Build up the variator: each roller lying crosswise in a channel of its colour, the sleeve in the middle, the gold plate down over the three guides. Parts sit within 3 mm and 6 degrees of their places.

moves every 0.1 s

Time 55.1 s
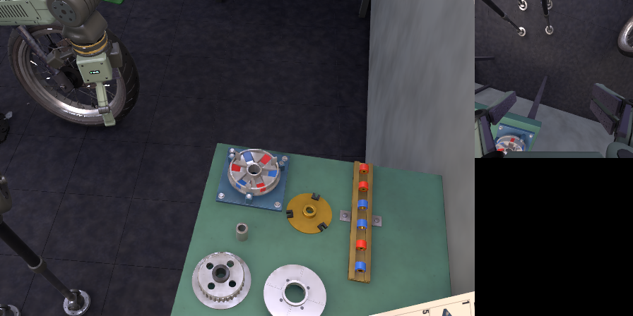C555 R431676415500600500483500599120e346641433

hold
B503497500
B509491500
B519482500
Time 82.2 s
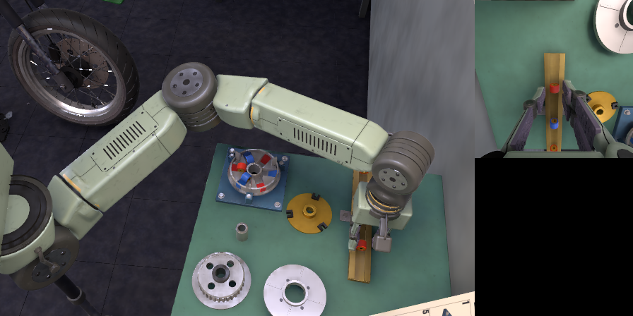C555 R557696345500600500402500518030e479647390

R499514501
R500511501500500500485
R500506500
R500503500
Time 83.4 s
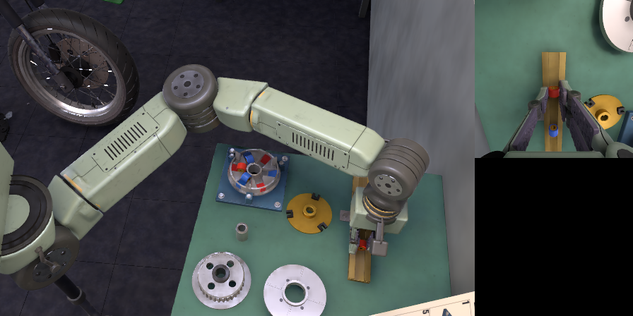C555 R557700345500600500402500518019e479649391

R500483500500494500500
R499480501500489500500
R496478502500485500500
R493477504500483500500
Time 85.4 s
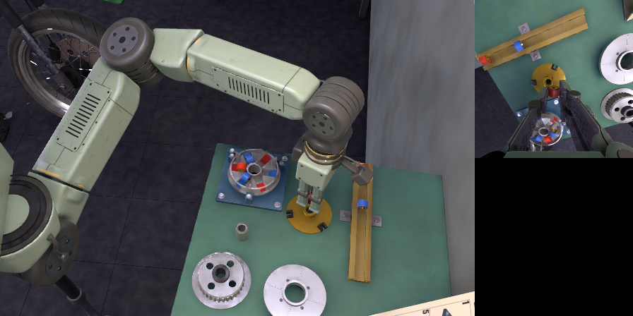C555 R532684362500600500451500413019e453636405

R484500510500481501500
R484499510500481501500
R484500511500480500500
R484500511500481500500
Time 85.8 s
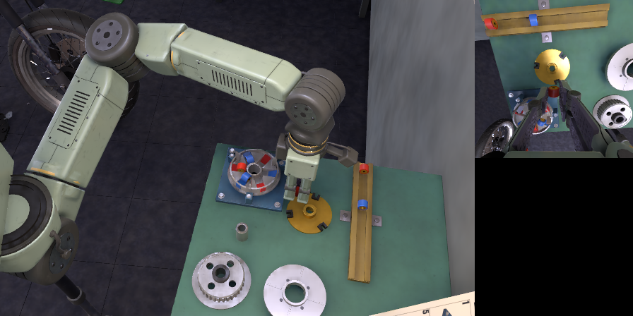C555 R525684366500600500477500403019e446635408

R483500511500481500500e482503508
R482500512500481500500e483509510
R482501513500481500500e481508510
R481501513500481501500
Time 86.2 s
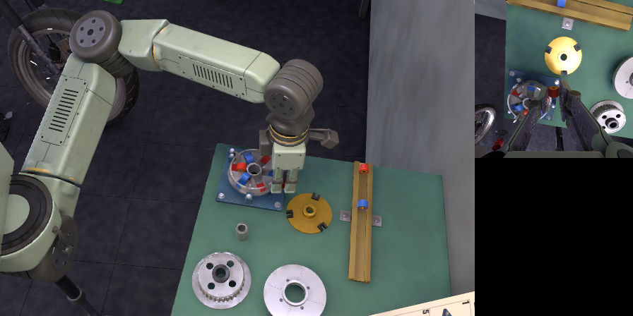C555 R518685371501600500505500400019e438636412

R481502512500482501500
R481503512500483501500
R484504511500486500500
R487505508500490500500
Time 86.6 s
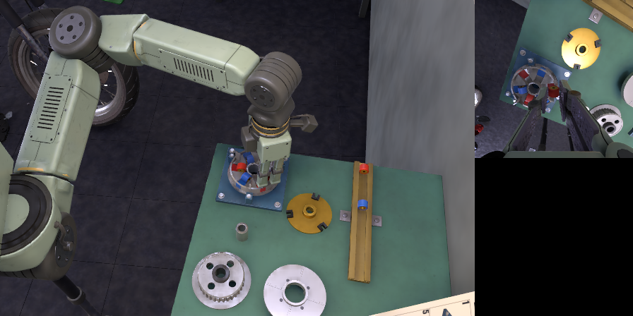C555 R511686376500600500528500404019e429635413

R493507505500494500500
R497507502
hold
hold
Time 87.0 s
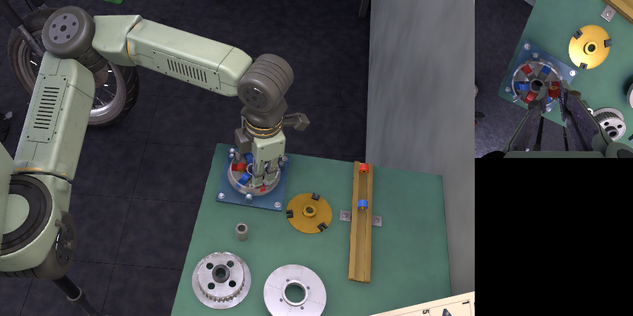C555 R509688377500600500533500406019e426636414

hold
R501504500
R501508500
R500511500
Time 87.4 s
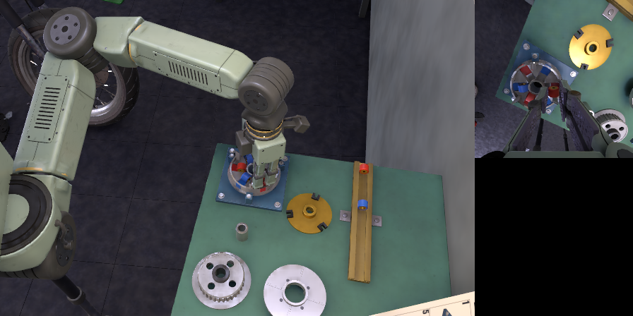C555 R509690377500600500533500406019e427637414

R500510500
R500508500
R500505500500500500510
R500502500500500500504
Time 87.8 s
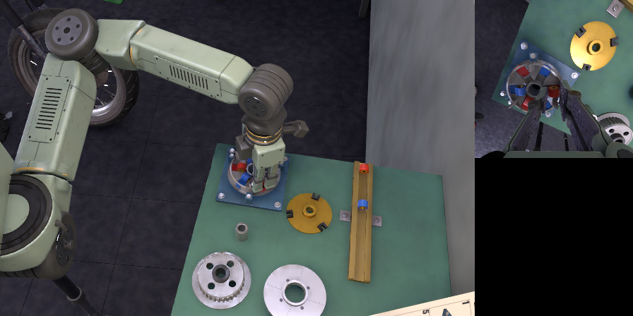C555 R509693377500600500533500406022e427638415

hold
hold
hold
hold
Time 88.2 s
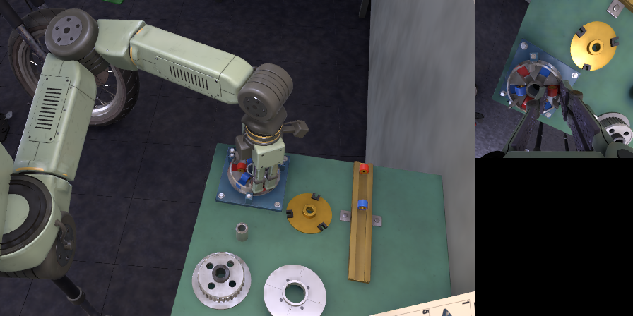C555 R509693378500600500533500406023e427638415

R500493500
R500487500499499500500
R503483499500498500500
R508484498500496500507
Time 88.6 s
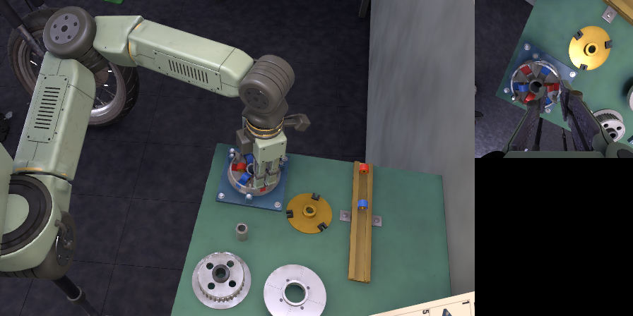C555 R510688377500600500535500406023e427636414

R519487496500492500500
R528493495500487500500e528501494
R535497494500483500500e536509495
R537500493500480500500e537507492
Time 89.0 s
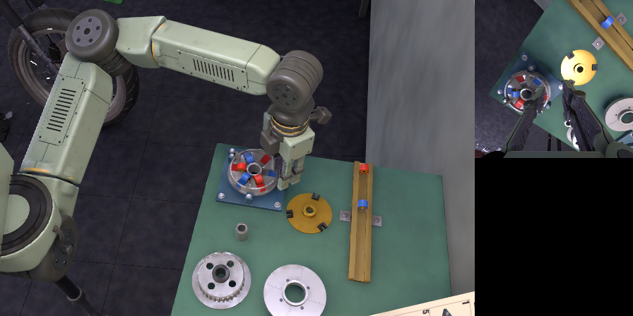C555 R521685375500600499552500415030e437636411

R536500493500480500500
R534500493501480499500
R533500494501479499500
R532501494501479499500
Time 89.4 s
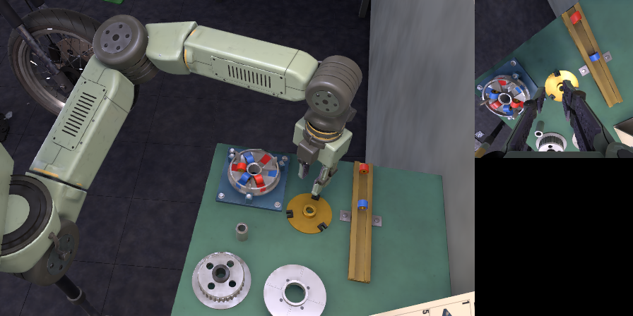C555 R535685372499600500575500434030e450635406

R532500494500480499500
R533500494500480499500
R534501494500480499500
R535503493500480500500
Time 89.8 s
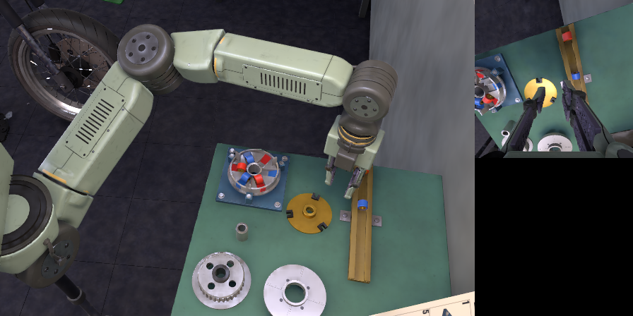C555 R549685370500600500590500457030e462634399

R534507493500481500500
R531512493501483499500
R522517496501487499500
R514518498500490499500
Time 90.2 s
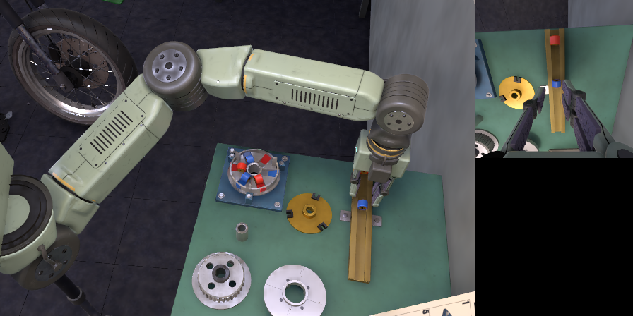C555 R560690367500600500598500479030e473637391

R506516499
R502513500
R500507500
hold
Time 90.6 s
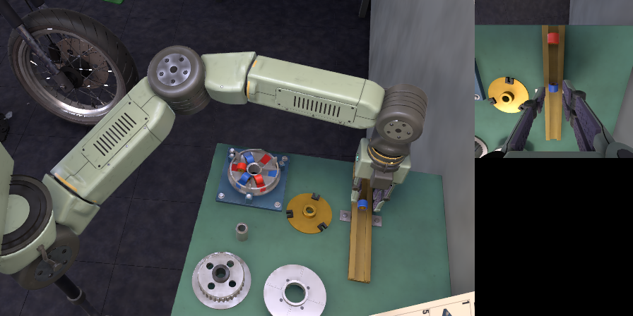C555 R561695367500600500598500481030e474639391

hold
hold
R500505500500499500500
R499511500
R499513500
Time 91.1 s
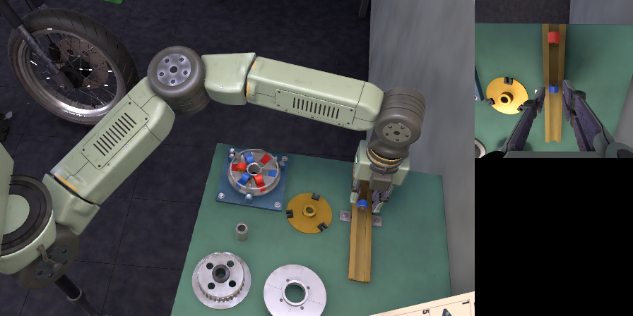C555 R561697367500600500598500482030e474640392

R500511500500500500485
R500506500
R500504500
R500501500
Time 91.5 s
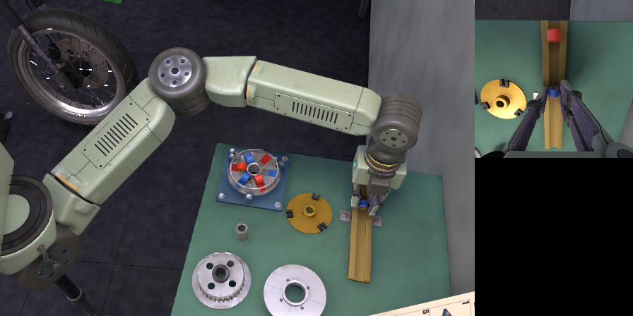C555 R561700367500600500598500482019e474641393

hold
hold
R500501500500500500495
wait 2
R500495500
R499487500
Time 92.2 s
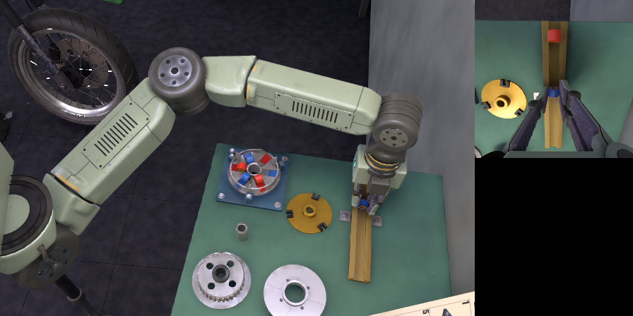C555 R561699367500600500598500482019e474641393

R496473501
R491464503
R480466507
R468476511e474492519
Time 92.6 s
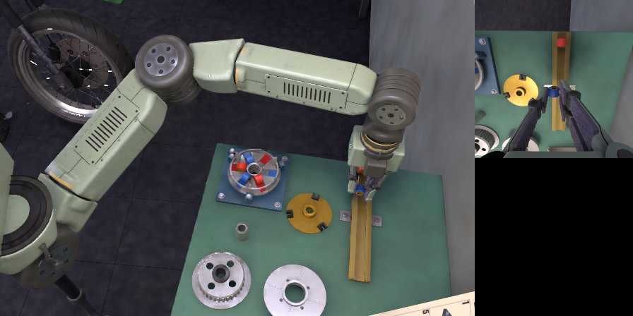C555 R555686369501600500598499482019e470635393

R458488516e465502529
R452496519e458503530
R448500520e452500528
R447500519
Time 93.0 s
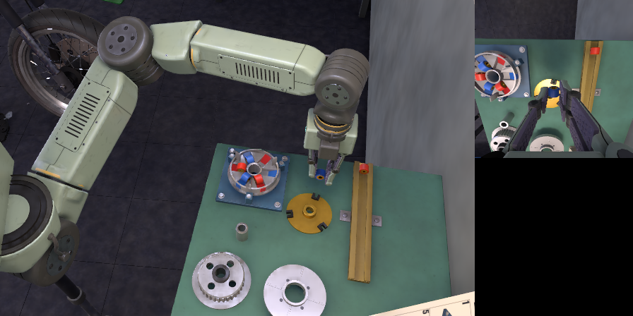C555 R535684377501600500598499482019e453635405

R449501518
R453503517
R460505515
R471506510
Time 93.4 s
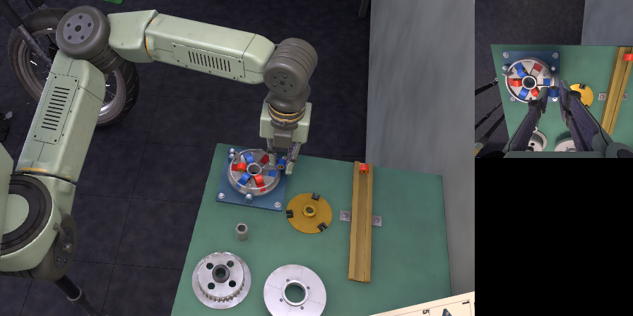C555 R518685383501600500598499482019e434634412

R483509506
R493508503500501501500
R499506501
R500502500
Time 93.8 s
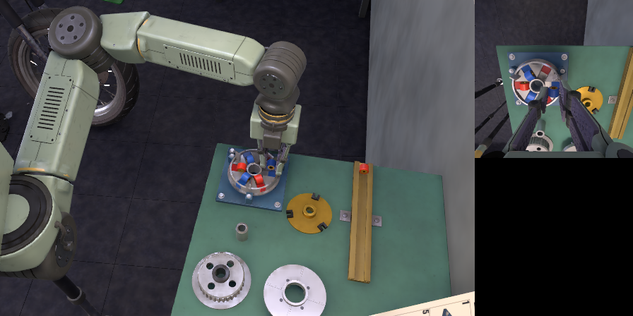C555 R515688384500600500598500481019e429635413

hold
hold
R500504500
R500508500
R500511500
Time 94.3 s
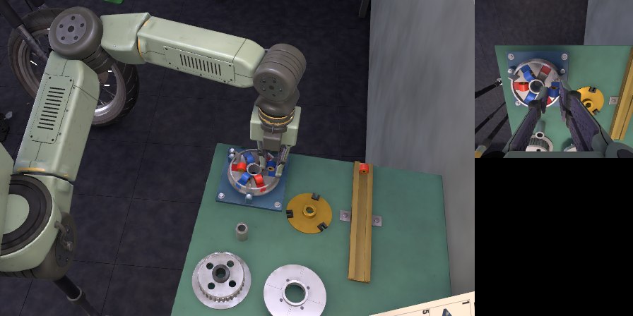C555 R515689384500600500598500481019e429636413

R500510501
R500508500
R500505500500499500510
R500502500500500500504
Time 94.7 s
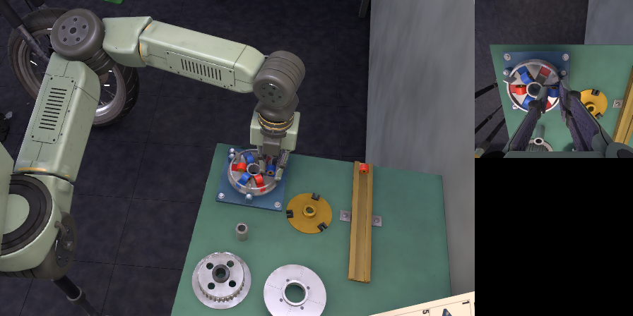C555 R515693384500600500598500482019e429637414

R500500500500500500500
hold
R500500500
hold
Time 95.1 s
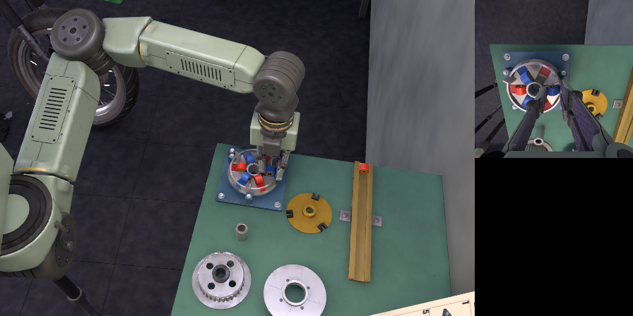C555 R515693384500600500598500482023e429637414

hold
R500494500
R501487500
R505482500
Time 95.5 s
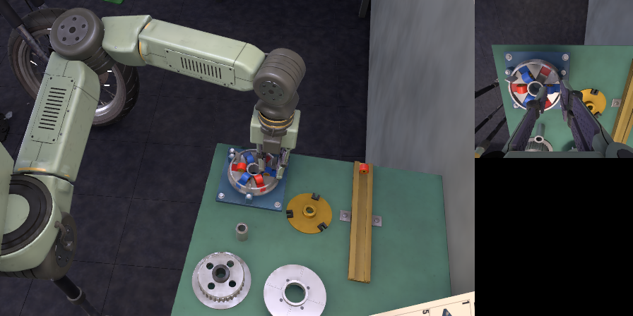C555 R515691384500600500598500482023e429636414

R512482501500500500507
R526488503
R541494504
R552498505
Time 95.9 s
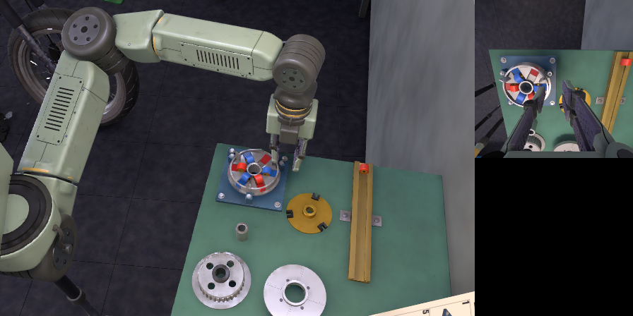C555 R524685385500600500598500482030e438635411

R557499506
R558500507
R558502506
R557506506
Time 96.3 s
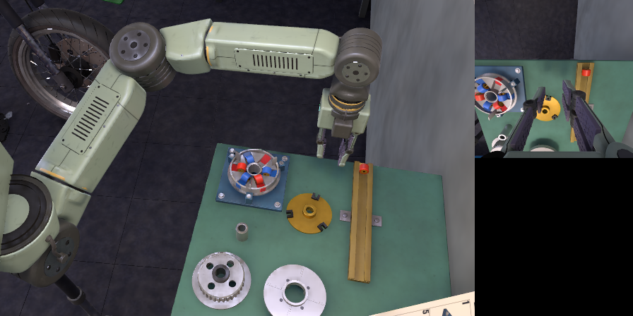C555 R548685388499600499598501482030e460637402

R552510505
R539517504
R524522503
R512520503
